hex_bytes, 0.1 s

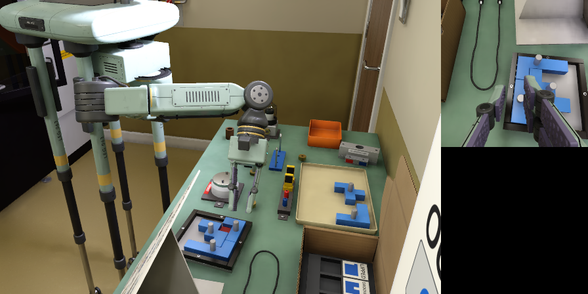R 41 497 678, -15 80 -58, -97 0 25, 24. Base. Camera 596, -1 46 89, 100 1 0

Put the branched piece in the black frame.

7AE6E37A686782377ECCD800800800
